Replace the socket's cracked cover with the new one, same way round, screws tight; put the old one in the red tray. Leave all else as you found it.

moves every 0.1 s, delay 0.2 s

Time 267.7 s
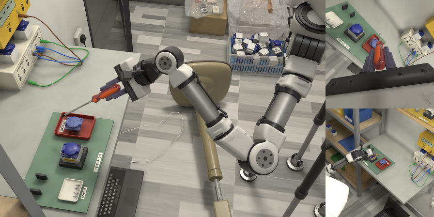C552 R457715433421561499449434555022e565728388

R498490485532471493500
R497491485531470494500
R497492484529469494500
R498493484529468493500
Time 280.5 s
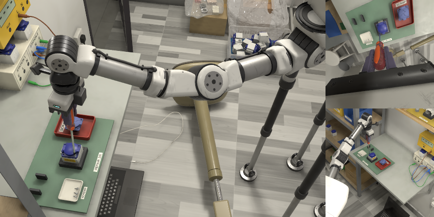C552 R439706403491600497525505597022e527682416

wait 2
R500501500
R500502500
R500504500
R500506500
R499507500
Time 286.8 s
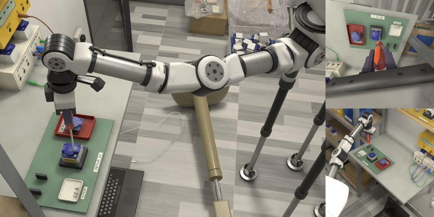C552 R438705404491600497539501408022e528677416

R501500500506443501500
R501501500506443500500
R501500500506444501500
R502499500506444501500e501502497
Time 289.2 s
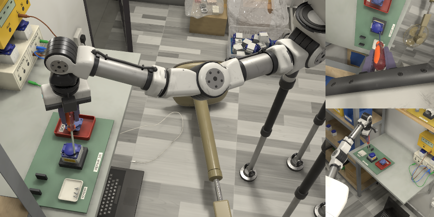C552 R438706403491600497598510517022e528680414

R497508501494558498500e502498500
R498508501494558499500e501499496
R498508501495558499500e501501497
R498508501495558498500e502501500
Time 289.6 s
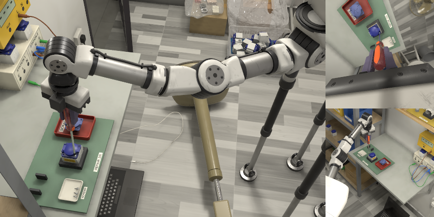C552 R438706403491600497580505440022e528678414

R498508501494558498500e501501499
R499508501495559498500e502502498
R499508501495559498500e502502498
R500508501495558498500e501503498
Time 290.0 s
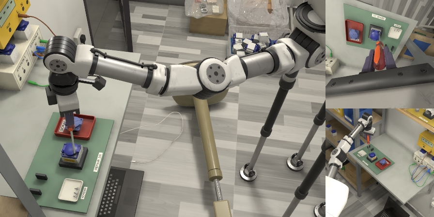C552 R438706403491599496522498402022e528678414

R500508500495558498500e502502498
R500508500495558498500e501502498
R500508500495558498500e501501498
R500508500494559498500e501501498
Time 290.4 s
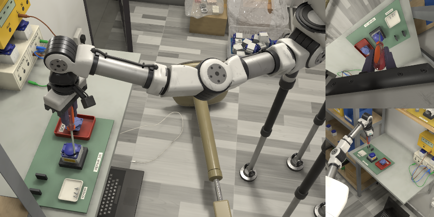C552 R438706404490599497436491423022e529677413

R500508500494559498500e500501498
R500508499494558498500e500501498
R499508499494558498500e500501499
R499508499494558498500e499501500
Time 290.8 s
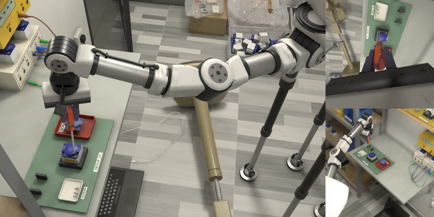C552 R438706404491599497401490494022e530677412

R499508499494558498500e500501500
R499508498494558498500e501501499
R499508498494558498500e501501499
R499508498495555499500e499501498
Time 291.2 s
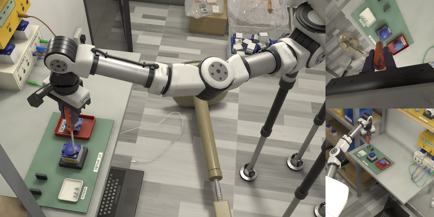C552 R439706404491600497421495561022e530676412

R498508499497536499500
R498508499499515499500
hold
hold
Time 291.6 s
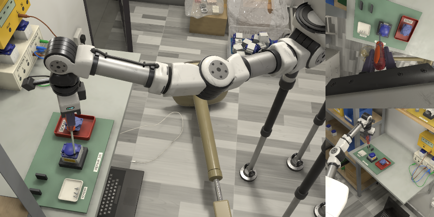C552 R439706403491600497470500595022e530675413

R499504499500501500500
R499500500
R500497500
R500495500500497500500
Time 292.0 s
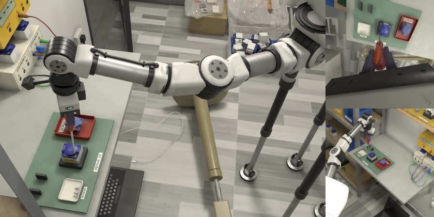C552 R438706403491600497471500596022e530675413

R500495500502478501500
R500497501504457501500
R500500501506446501500
R499500502506444501500
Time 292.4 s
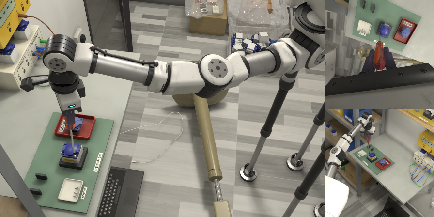C552 R438705403491600497452499588022e529674413

R499500501506443501500e498499501
R499500501505443500500
R500500500505443500500
R499500501506443501500
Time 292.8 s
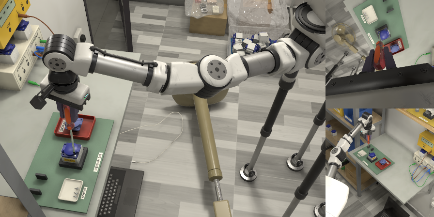C552 R438705404491600497404492526022e529675414

R499500500506443501500
R499500499506443501500
R500500499505443501500e499499500
R500499499505443501500
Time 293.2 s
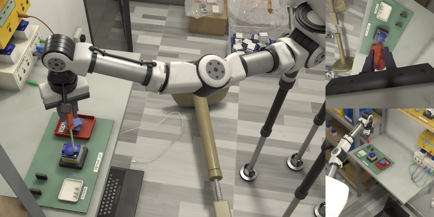C552 R438705404492600497415491448022e528675415

R500499499506443501500
R500500500506444501500
R499500500506444501500
R499499499506443501500
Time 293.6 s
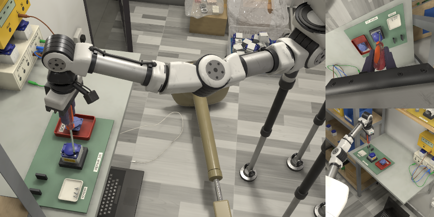C552 R438705403491600497489496401022e528676415

R500500499506443501500e499499500
R501500499506443500500
R501500498506443501500
R501500499506443501500
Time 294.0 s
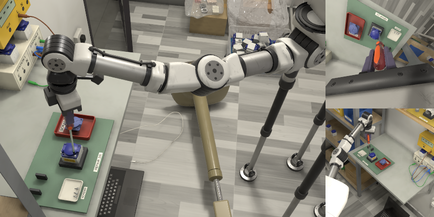C552 R438705403491600497565503424022e528676416

R502500499505443501500
R502500500506443501500e500501497
R501500500506443501500
R501499499506447501500
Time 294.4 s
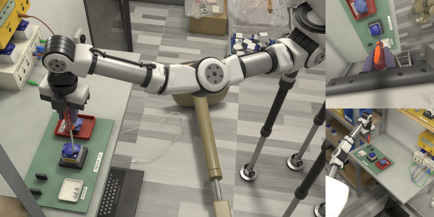C552 R438705403491600497598508485022e528678416

R501499501504466500500
R501500500501486500500
hold
hold
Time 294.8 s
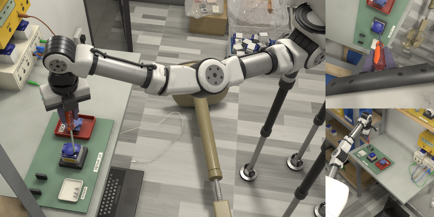C552 R438705403492600497589509544022e528678415

R499501499
R499502499
R499504500
R500506500
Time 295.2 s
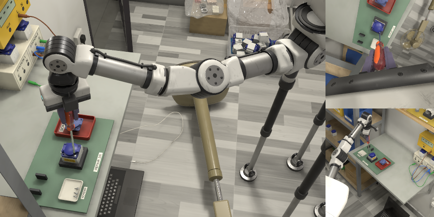C552 R438705402491600497589509545022e528678415

R500507499
R499509499500503500500
R498510499498522499500
R497510500495543499500
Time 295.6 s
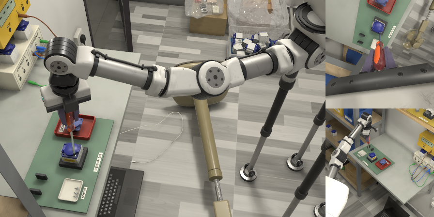C552 R438706402491600497589510544022e528679415

R497510500494555498500
R497510500494557498500e501499499
R497510500495557498500
R498510500495558498500
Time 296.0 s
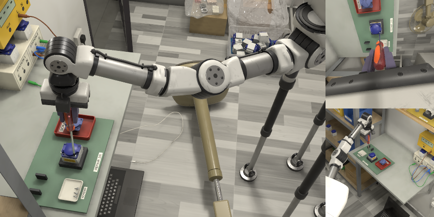C552 R438706403491599496597508476022e528678415

R498510501495558498500
R499510501494558498500
R499510501495557498500
R499510500495557498500e502501497
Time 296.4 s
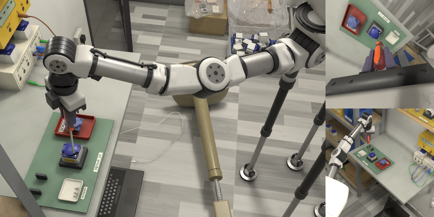C552 R438706403490599496558503419022e528678415

R500510500495557498500e501500496
R500510500495558498500e500502497
R500510500494558497500e501502499
R500510500494557497500
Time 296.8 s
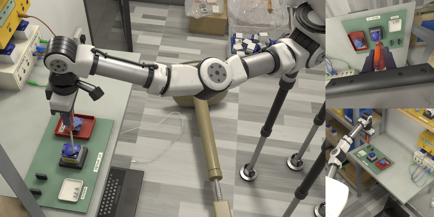C552 R438706403490599497471494404022e529677413

R501510500494557497500
R501510499494558497500
R501508499494558497500
R503505499494557496500
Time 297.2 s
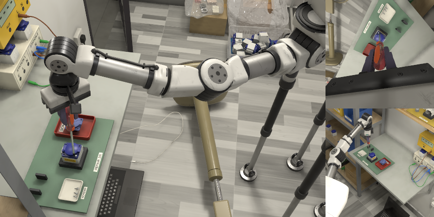C552 R437707404489599497411489456022e530678412

R502505499494557497500e500497501
R502505498494557497500e499495501
R502505498494557497500e499497501
R501505498493557497500e499498502
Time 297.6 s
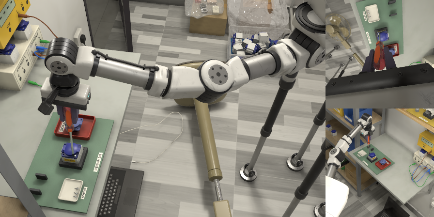C552 R438707403489599497407491535022e530677411

R500505499493558497500
R500505499494554497500
R500505499496535497500
hold
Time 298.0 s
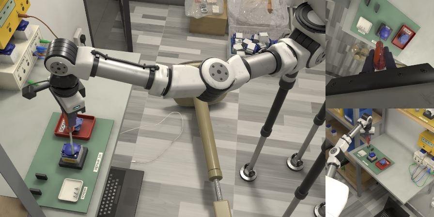C552 R438707403490599497460499591022e530676412

hold
hold
R501501500
R502498500
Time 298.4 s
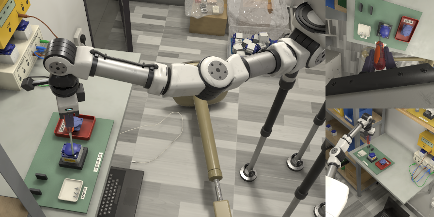C552 R438707403490599497471500596022e530675413

R502495500500501499500
R502493500500497499500
R501494501503478500500
R500498502505457501500
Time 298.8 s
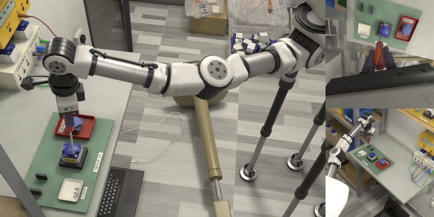C552 R438706403491600497471501596022e530675413

R500500501505445501500
R500500501505443500500e501499501
R499500501506444501500
R499499501505444501500
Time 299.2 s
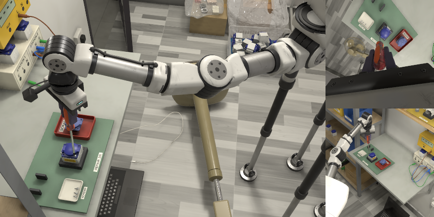C552 R438705403492600497416495554022e529675414

R499500500506443501500
R499500501506443501500
R499500500506443501500
R499499500505443500500e500498504
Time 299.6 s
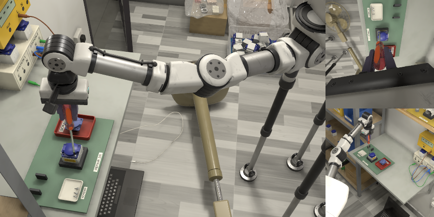C552 R438705404491600497401491486022e529675414

R500500499505443500500
R499499499505443501500
R499500499506443501500
R500500499506443501500
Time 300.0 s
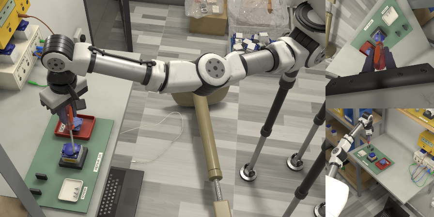C552 R437705403491600497451493413022e528675415

R500500500506443501500e501500500
R500500499505443501500
R500499498506443501500
R501499499506444501500
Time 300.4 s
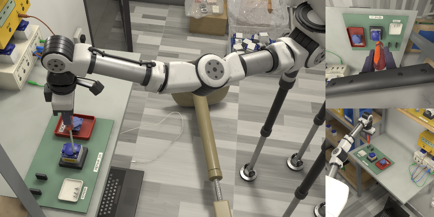C552 R437705403491600497530499405022e528675416

R501500499506444501500
R501500499505443501500
R501500499506443501500e501502498
R501500500506443501500
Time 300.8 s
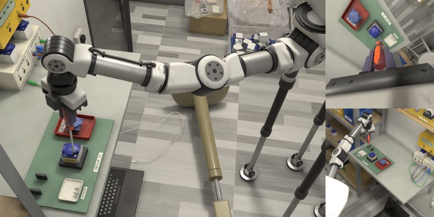C552 R438705403491600497589507456022e528677416

R501500500506443501500
R501500500505447501500
R501500500503466500500
R501500500502486500500
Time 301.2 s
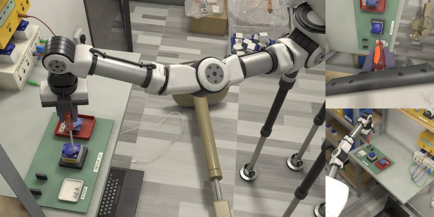C552 R438705402491600497594509533022e528678416

hold
hold
R501499501
hold
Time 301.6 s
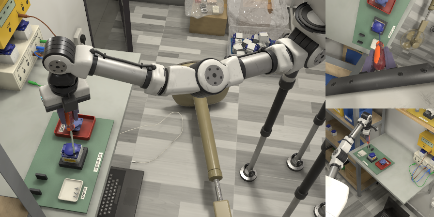C552 R438705402491600497589509545022e527678415

R501501501
hold
R500504500
R500505500
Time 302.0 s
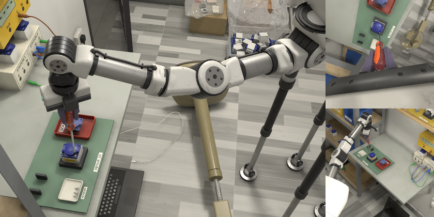C552 R439706403491600497589509545022e528679415

R500507500
R499507500499503500500e502501496
R498508500498522499500
R498508499496543499500
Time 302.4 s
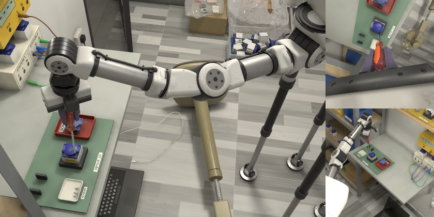C552 R439706403491600497590510543022e528680414

R498508500495555499500
R498508500494558498500
R497508500494558498500
R498508500495558498500
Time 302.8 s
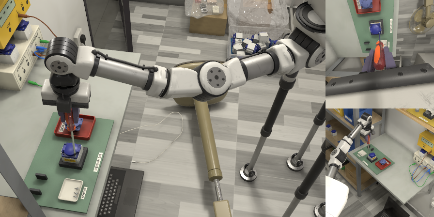C552 R438706403491599496597508477022e528679414

R498508500495558498500e503499498
R499508500495559498500e502498498
R499508501495559498500
R499508501495558498500
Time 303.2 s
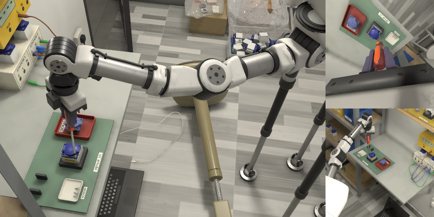C552 R438706403491600497550502413022e529677414

R499508501495558498500
R500508501495558498500
R500508500495559498500
R500508500495559498500e502501498
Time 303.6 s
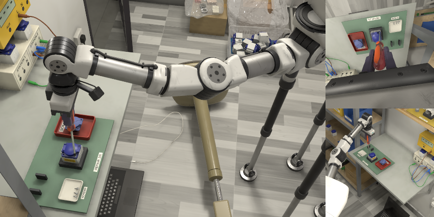C552 R438707403491599497472494404022e529677413

R500508500494558498500e502499497
R500508500494558498500e501500498
R500508500494558498500e500501498
R499508499494558498500e500501499
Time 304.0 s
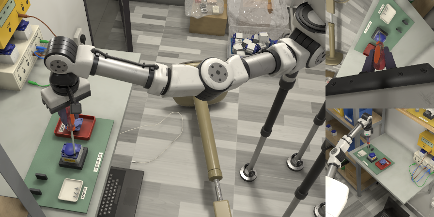C552 R438707404490599497411490455022e530676413

R499508499494558498500e499501500
R499508499494558498500e500501500
R499508499494558498500e501501499
R499508498495559498500
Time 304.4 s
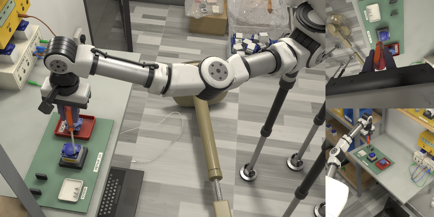C552 R438707404491600497406493534022e530675413

R499508498495559498500
R499508499495555499500
R499508500496535499500
R499508499499515500500
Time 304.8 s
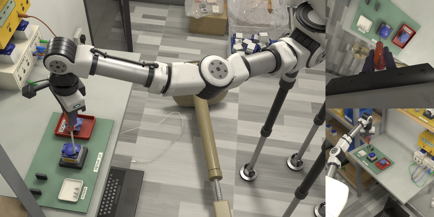C552 R439707403491600497459499591022e530675413

R498508499
hold
hold
R499504500
